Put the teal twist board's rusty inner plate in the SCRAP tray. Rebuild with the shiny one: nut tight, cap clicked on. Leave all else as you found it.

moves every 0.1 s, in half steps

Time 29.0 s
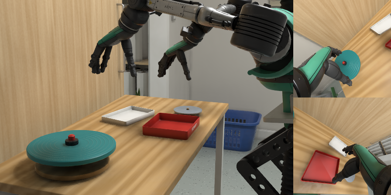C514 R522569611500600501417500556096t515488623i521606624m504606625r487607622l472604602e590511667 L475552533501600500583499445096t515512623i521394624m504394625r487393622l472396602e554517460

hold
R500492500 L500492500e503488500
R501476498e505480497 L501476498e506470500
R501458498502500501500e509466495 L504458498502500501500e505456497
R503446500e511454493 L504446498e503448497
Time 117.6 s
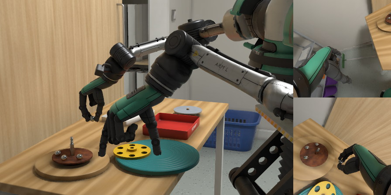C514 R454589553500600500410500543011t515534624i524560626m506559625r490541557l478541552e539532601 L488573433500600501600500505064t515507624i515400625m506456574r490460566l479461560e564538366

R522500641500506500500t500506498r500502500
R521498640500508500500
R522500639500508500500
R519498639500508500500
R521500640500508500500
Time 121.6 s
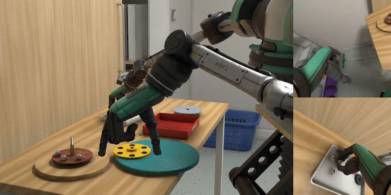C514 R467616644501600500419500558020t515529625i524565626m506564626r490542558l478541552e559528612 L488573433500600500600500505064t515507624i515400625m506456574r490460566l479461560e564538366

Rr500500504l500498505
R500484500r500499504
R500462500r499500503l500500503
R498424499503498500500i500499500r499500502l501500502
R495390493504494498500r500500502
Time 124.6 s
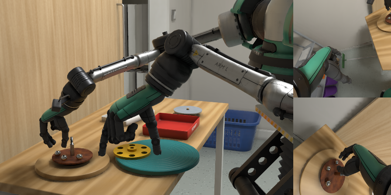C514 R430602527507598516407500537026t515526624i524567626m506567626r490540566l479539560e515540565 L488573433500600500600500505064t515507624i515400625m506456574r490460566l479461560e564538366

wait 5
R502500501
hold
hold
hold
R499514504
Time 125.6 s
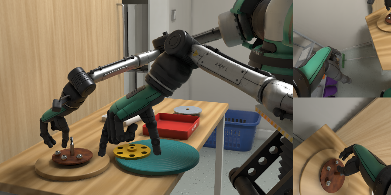C514 R430602527507598516407500537026t515526624i524567626m506567626r490540566l479539560e515540565 L488573433500600500600500505064t515507624i515400625m506456574r490460566l479461560e564538366

R498528509
R501534508
R500526503500498500500t500503500i500496500m500497500
R500518500t500505500i500493500m500495500
R500510500t500505500i500493500m500494500
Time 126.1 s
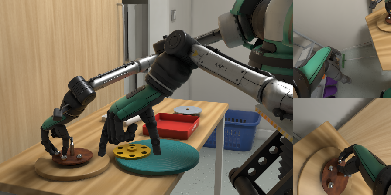C514 R430609529507598516407500536020t515529624i524563626m506565626r490540566l479539560e516543564 L488573433500600500600500505064t515507624i515400625m506456574r490460566l479461560e564538366

Rt500505500m500494500
Rt500505500i499498499m500494500
Rt500505500
Rt501502499i499494498m500499499
Rt501506498i499491498m500498498r500500498l500500498
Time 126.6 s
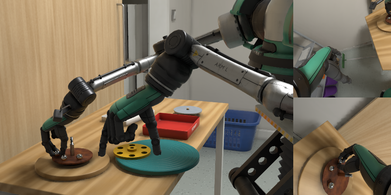C514 R430609528507598516407500536012t515534625i524563626m506558626r490540566l479539560e516543564 L488573433500600500600500505064t515507624i515400625m506456574r490460566l479461560e564538366

Rt501510496i499489497m500496497r500500497l501500497
R503498500r500500497
R503478500500502500500t501507497m500498499r500500497l501501497
R502452501497504500500t501506498m500499500r500500497
R506414515496504502500t501504499i498492498r500500497l500500498e500464537
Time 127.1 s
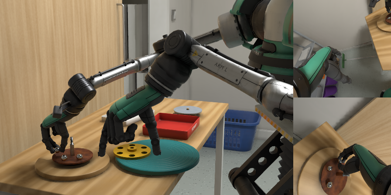C514 R430605529507599516407500537009t514535623i525561626m506556624r490540561l479540556e516541565 L488573433500600500600500505064t515507624i515400625m506456574r490460566l479461560e564538366

R515398538496506502500t502503500i498494499m500501501r500500497l500500498e509456557
R531418575496506502500t502504499r500501498e529464584
R543458607497506500500t502506498i498494498l500501499e550480599
R552486625497508500500t502507498r499502499l500501499e566490602
R554496629496508502500l500501499e575486597
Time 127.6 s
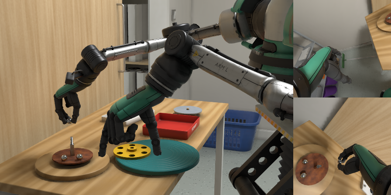C514 R438589548505599513409499542010t515534624i524561626m506557625r490541558l478541553e524534586 L488573433500600501600499505064t515507624i515400625m506456574r490460566l479461560e564538366

R554498629494506500500e583482591
R555500627496506499500r500501499e582476579
R554498626497506500500
R554500626496508502500
R554500626496508502500
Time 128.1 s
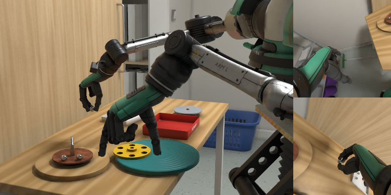C514 R451589580504600509412500547010t515534624i524561626m506557625r490543557l478541553e546529606 L488573433500600501600500505064t515507624i515400625m506456574r490460566l479461560e564538366

R554498626496506502500
R555498624496506502500
R554498626496506502500
R554498626496508502500
R554498626496508502500
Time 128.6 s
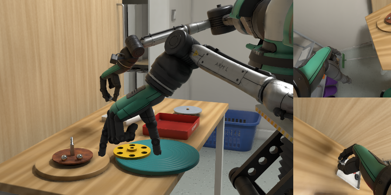C514 R464589612502600505415500552010t515534624i524561626m506557625r490543557l478541552e566520614 L488573433500600501600500505064t515507624i515400625m506456574r490460566l479461560e564538366

R555502624496506502500
R552510622496506502500
R546540604496508502500
R535570579496506502500
R520576545497504500500
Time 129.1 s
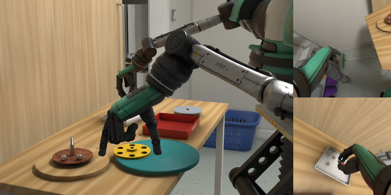C514 R476597640501600501418500557010t515534624i524561626m506557625r490543557l478541552e574516616 L488573433500600500600500505064t515507624i515400625m506456574r490460566l479461560e564538366

R509560518499504502500
R502536501
R500520497
hold
hold
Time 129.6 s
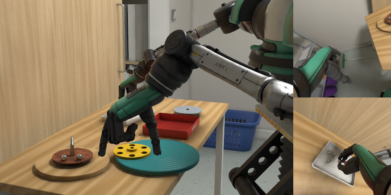C514 R477606642500600500419500558010t515534624i524561626m506557625r490543557l478541552e571519615 L488573433500600500600500505064t515507624i515400625m506456574r490460566l479461560e564538366

hold
R500520500
R498538499
R498546499
R497536500
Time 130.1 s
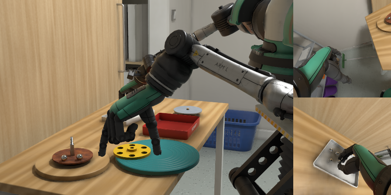C514 R477612642501600500419501558010t515534624i524561626m506557625r490543557l478541552e569521615 L488573433500600500600500505064t515507624i515400625m506456574r490460566l479461560e564538366

R500526500
R500514500t502505499i499495499
Rt501502500i500498500
R500502500t500499500i500501500
Rt500499500m500502500
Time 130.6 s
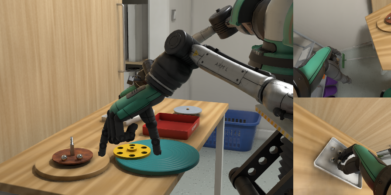C514 R477616642500600500419500558012t515533624i524562627m506557625r490543557l478541552e567523615 L488573433500600500600500505064t515507624i515400625m506456574r490460566l479461560e564538366

Rt500498500i500502500m500503500
Rt500498500i500502500m500503500
R501500498t500494500i500506499m500507500r500499501l500500501
Rt500496500m500507500r500498503
Rt500497500i499503499r500498504l501497503
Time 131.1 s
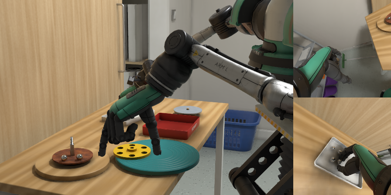C514 R477616642500600500419500558024t515528624i524568626m506565625r490541559l478541553e567523615 L488573433500600500600500505064t515507624i515400625m506456574r490460566l479461560e564538366

R500496500r500497504l501498504
R500476500i500499500r500500505l500499502
R498448499501498498500l500500502
R497408497504496498500r500501503l500500502
R495382488504494498500
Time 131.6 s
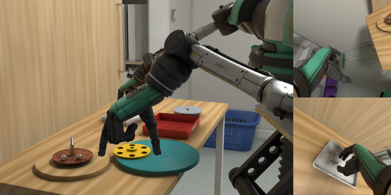C514 R476606642501600501418500557025t515527624i524567625m506567625r490540565l478539558e571519615 L488573433500600500600500505064t515507624i515400625m506456574r490460566l479461560e564538366

R489390451503494497500l501500502
R478420411503494497500
R467458381503492497500
R464484368504492498500
R464498363504492498500
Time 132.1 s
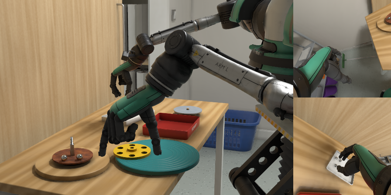C514 R471589620503600505415500552025t515527624i524567625m506567625r490540566l479539559e572516616 L488573433500600500600500505064t515507624i515400625m506456574r490460566l479461560e564538366

R467500362504494498500
R467500362503494497500e438532487
R467500362503494497500e424532478
R464498363504492498500
R467502362504492498500
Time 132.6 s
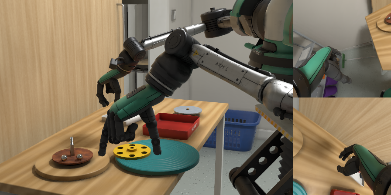C514 R463589585504600508412500547025t515527624i524567625m506567625r490540566l479539559e556525611 L488573433500600500600500505064t515507624i515400625m506456574r490460566l479461560e564538366

R465500364504494498500
R465500364503494497500
R467500362503494497500e409530434
R467500362504492498500e411524425
R467500365504492498500e415522415
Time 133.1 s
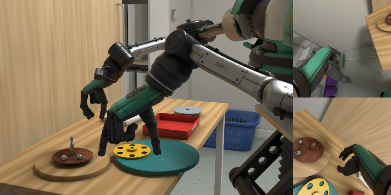C514 R455589550506599512409500542025t515527624i524567625m506567625r490540566l479539559e534533596 L488573433500600500600500505064t515507624i515400625m506456574r490460566l479461560e564538366

R468504366504492498500e422524406
R471524373504494498500e433526402
R473546389504494498500e448528407
R485558430503494500500e470524436
R493552471502496501500e492520469
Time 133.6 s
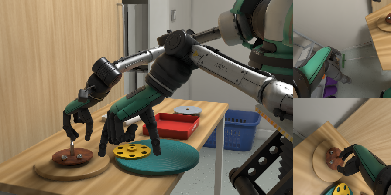C514 R448597521507598516407501537025t515527624i524567625m506567625r490540566l479539559e519540573 L488573433500600500600499505064t515507624i515400625m506456574r490460566l479461560e564538366

R500536497
R502522501
hold
hold
hold
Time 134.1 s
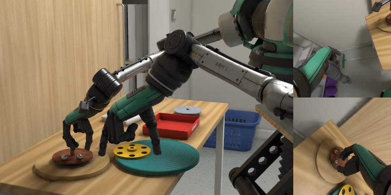C514 R448602521507598516407500537025t515527624i524567625m506567625r490540566l479539559e519542572 L488573433500600500600500505064t515507624i515400625m506456574r490460566l479461560e564538366

hold
R502500501
hold
R500502500
R497514500
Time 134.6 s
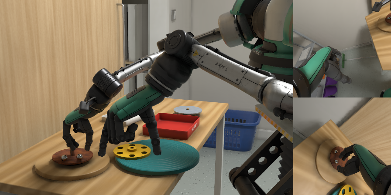C514 R448603521507598516407500537025t515527624i524567625m506567625r490540566l479539559e519542572 L488573433500600500600500505064t515507624i515400625m506456574r490460566l479461560e564538366

R496528502
R497532503
R500528503t500502500i500497500m500498500
R500518500t500505500i500495500m500496500
R500510500i500495500
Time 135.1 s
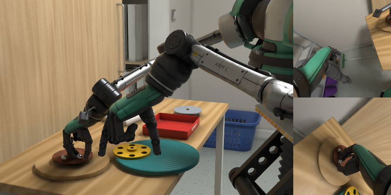C514 R447609521507598516407500537019t515530624i524564626m506564625r490540566l479539559e519544571 L488573433500600500600500505064t515507624i515400625m506456574r490460566l479461560e564538366

Rt500504500i500494500m500496500
Rt500504500i500494500m500496500
Rt500504500m500496500
Rt500499500i499499499m500496500
Rt501503499i499496499m500500499
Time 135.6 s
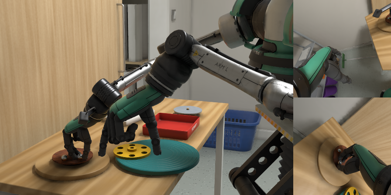C514 R447609521506598516407500537013t514531625i524560626m506558625r490540566l479539559e519545571 L488573433500600500600500505064t515507624i515400625m506456574r490460566l479461560e564538366

Rt502508498i499494498m500499499r500500498l500500499
R503498500t502513497i499493498m500498499r500500497l500500497
R500480500t502510497r500500497l501500497
R500454503r500500497l501501497
R501416517497504500500t502508498r500500497
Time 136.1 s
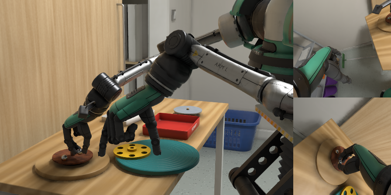C514 R447603522506599516407500537010t514534624i524560626m506558624r490540562l479540556e519543572 L488573433500600500600500505064t515507624i515400625m506456574r490460566l479461560e564538366

R506398536496506502500t502507498m500499500r500500497l500500498e507458545
R514418574496506502500r500500497l500500498e526460569
R521454606497506500500l500500498e546468585
R525484628497506500500r500501498l500501498e563478592
R526494631496506502500e571478586
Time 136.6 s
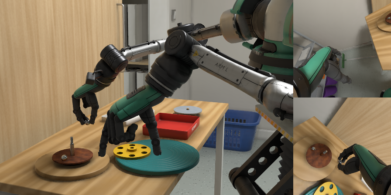C514 R452589545505599512409500542010t514533624i524560626m506558624r490541558l479540552e528535589 L488573433500600500600500505064t515507624i515400625m506456574r490460566l479461560e564538366

R526498631496506502500l500501499
R526498631497506500500r499501499
R527500630497506500500
R527500630496506502500
R527500630496508502500
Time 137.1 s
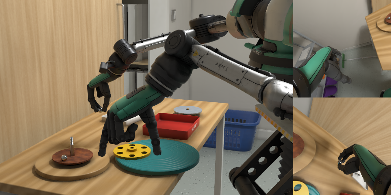C514 R458589578504600509411500546010t514533624i524560626m506558624r490542557l478541552e547529607 L488573433500600501600500505064t515507624i515400625m506456574r490460566l479461560e564538366

R526500631496508502500
R527498630496506502500
R527498630496506502500
R525498628496506502500
R525500628497506500500
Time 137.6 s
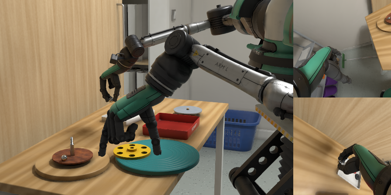C514 R464589611503600505414500551010t514533624i524560626m506558624r490542557l478541552e564521614 L488573433500600500600500505064t515507624i515400625m506456574r490460566l479461560e564538366

R527500630497506500500
R526500631497506503500
R527500630497506503500
R526510624497506503500
R522542605496506502500
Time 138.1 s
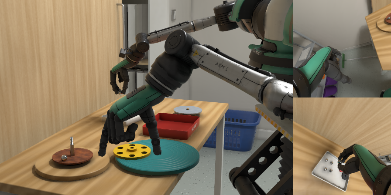C514 R470590643502600502417500556010t514533624i524560626m506558624r490542557l478541552e570517615 L488573433500600500600500505064t515507624i515400625m506456574r490460566l479461560e564538366

R517574579496506502500
R510578545
R504560517500504503500
R501536498
R501520496
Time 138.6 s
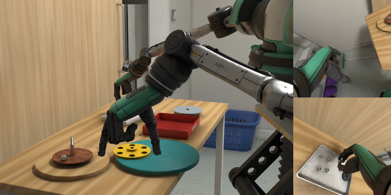C514 R472605651500600500419500558010t514533624i524560626m506558624r490542557l478541552e566523614 L488573433500600500600500505064t515507624i515400625m506456574r490460566l479461560e564538366

hold
hold
hold
hold
Rt502506498i499494498m500498498r500501500
hold
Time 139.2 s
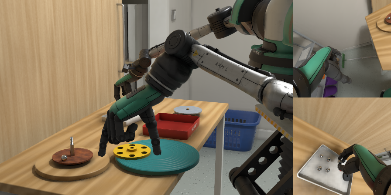C514 R472606651500600500419500558010t514533624i524560626m506557624r490542557l478541552e566523614 L488573433500600500600500505064t515507624i515400625m506456574r490460566l479461560e564538366

R498498499
Rm499500500
hold
R500500500
hold
R502510501t501506499m501501501
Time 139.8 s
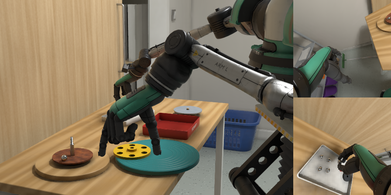C514 R471606651500600500419500558010t515533624i525560626m505557623r490542557l478541552e565523614 L488573433500600500600500505064t515507624i515400625m506456574r490460566l479461560e564538366

R504530501t501504499i499495499m501502501r500500501l500500501
R504542501r500499502l500500502
R503542500l501499502
R502532501t502504499
R502520501
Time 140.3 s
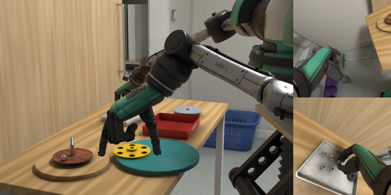C514 R472615651500600500419500558012t514533624i525560626m506559624r490541559l479540554e563527613 L488573433500600500600500505064t515507624i515400625m506456574r490460566l479461560e564538366

R500508500t501502499i499498499
R501504498t499500500i500500499l500501500
Rt500499500i500501500m500501500
Rt500499500i500502500m500502500
R500500500t500498500i500502500m500503500
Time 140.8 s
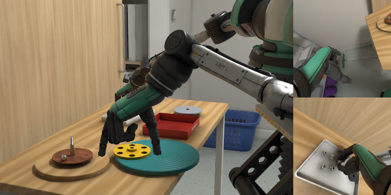C514 R472616651500600500419500558014t514531624i525561626m506560624r490541559l478541554e562528613 L488573433500600500600500505064t515507624i515400625m506456574r490460566l479461560e564538366

Rt500497500i500503500m500503500
Rt501495500i500507500m500505501r500500502l500499501
Rt501497500i499505500m500505501r500500503
R500494500r500501503l500500502
R500474500m500502500r500500502l500500502
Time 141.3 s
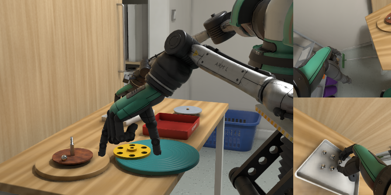C514 R472616651500600500419500558025t515527624i524568626m506566625r490542562l478540555e562528613 L488573433500600500600500505064t515507624i515400625m506456574r490460566l479461560e564538366

R498444499501498498500r500500502
R497406497503496497500r500500502l500500502
R494382485505494497500r500500502
R484392450505494497500
R475422411505494497500r500499501l501500501
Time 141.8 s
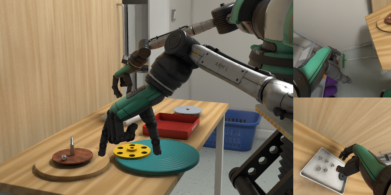C514 R471594647502600504417500556026t515527624i524568626m506567625r490541565l478540558e569519615 L488573433500600500600500505064t515507624i515400625m506456574r490460566l479461560e564538366

R466460382504494495500
R462484371504494498500r500499501l501499501
R460500364504494498500
R463500364505494497500
R463500364504494495500
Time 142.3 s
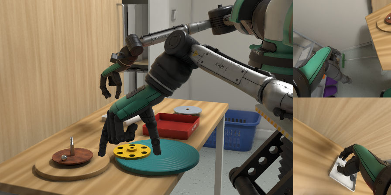C514 R462589616504600508414499551026t515527624i524568626m506567625r490540566l479539559e564522614 L488573433500600500600500505064t515507624i515400625m506456574r490460566l479461560e564538366

R463500364504494495500e441530480
R461500366505492497500
R461498366505492497500
R464500365504494498500
R464500365504494498500
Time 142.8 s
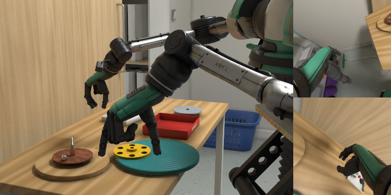C514 R453589581506599513411500546026t515527624i524568626m506567625r490540566l479539559e547531606 L488573433500600500600500505064t515507624i515400625m506456574r490460566l479461560e564538366

R463500367505494497500
R461500366505494497500e417528428
R463500364504494498500e419520419
R464500365504494498500e424516410
R464500365507494498500e429514401
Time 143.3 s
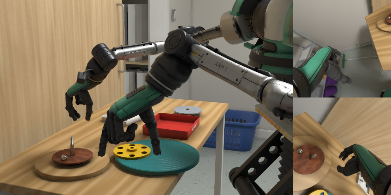C514 R444589547508598517409500542026t515527624i524568626m506567625r490540566l479539559e526538586 L488573433500600500600500505064t515507624i515400625m506456574r490460566l479461560e564538366

R464506368507494498500e435512393
R468528376504492498500e448516391
R472546396504494498500e464518399
R484556435503494500500
R495552475503496500500
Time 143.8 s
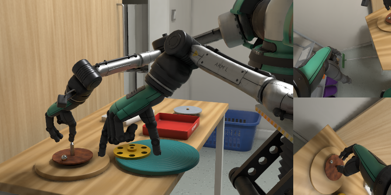C514 R437597519510597522407501537026t515527624i524568626m506567625r490540566l479539559e515542561 L488573433501600500600499505064t515507624i515400625m506456574r490460566l479461560e564538366

R498536499
R500520503
R502508501
hold
hold
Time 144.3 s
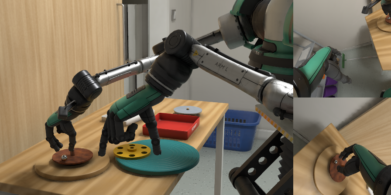C514 R437602519509597523407501536026t515527624i524568626m506567625r490540566l479539559e515544560 L488573433500600500600500505064t515507624i515400625m506456574r490460566l479461560e564538366

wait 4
R502500501
hold
hold
R500502500
R499514504
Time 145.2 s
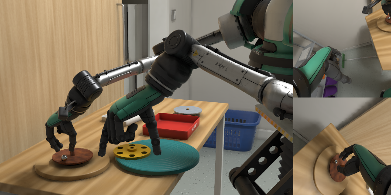C514 R437603519509597523407501536026t515527624i524568626m506567625r490540566l479539559e515544560 L488573433500600500600500505064t515507624i515400625m506456574r490460566l479461560e564538366

R498526506
R499530504
R499526502t500502500i500496499m500498500
R502518501t500504500i500493499m500496500
R502510501t500504500m500496500
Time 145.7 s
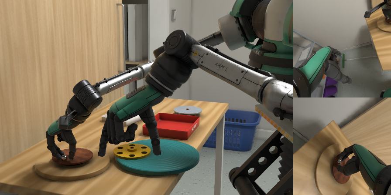C514 R437609520510597523407501536019t515529624i524562625m506564625r490540566l479539559e516546559 L488573433500600500600500505064t515507624i515400625m506456574r490460566l479461560e564538366

Rt500504500i500496500m500496500
Rt500503500i500497500m500496500
R500500500t500499500i500496500m500495500
Ri500501500m500495500
Rt501504499i500499499m500500499
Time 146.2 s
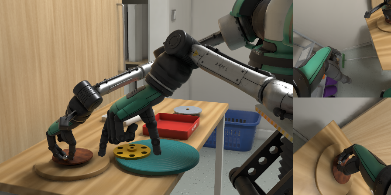C514 R437609520509597523407500536014t514530624i524560625m506557625r490540566l479539559e516547559 L488573433500600500600500505064t515507624i515400625m506456574r490460566l479461560e564538366

Rt501510498i499498499m500500499r500500498l500500499
R500496500t501512497i499495499m500499498r500500497l500500497
R500476500t501508498m500498499r500500497l501500497
R499450504499502502500t502505499i499493498r500500497
R506418518496504502500r500500497l501501498e499468538
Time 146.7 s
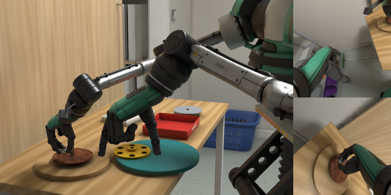C514 R437603520509597522407500537010t514534624i524561626m506557623r490540562l479539556e516545560 L488573433500600500600500505064t515507624i515400625m506456574r490460566l479461560e564538366

R513402540496506502500r500500497l500500498e504460561
R527420577495506503500r500500497l500500498
R541458607493506502500m500500501r500501497l500500498
R548486626494506500500l500501498
R548494629494506500500
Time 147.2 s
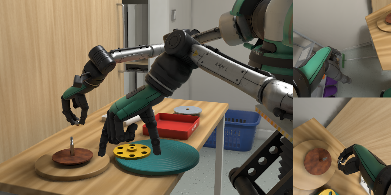C514 R445589543507598517409500541010t514533624i524561625m506557624r490541558l479540552e524539583 L488573433500600500600500505064t515507624i515400625m506456574r490460566l479461560e564538366

R550500631496508502500r500501499l500501499e578478597
R548498629496508502500t502505499e583470588
R549498628494506500500r499501499e586468578
R549500628494506500500e588462569
R549500628496506502500
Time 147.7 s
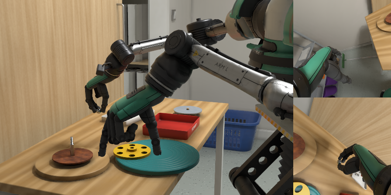C514 R457589576506599512412500547010t514533624i524560625m506557624r490542557l478541552e545532605 L488573433500600501600500505064t515507624i515400625m506456574r490460566l479461560e564538366

R547498628496506502500
R548500626494506500500
R549500628493506502500
R549498628495506503500
R548498629496506502500
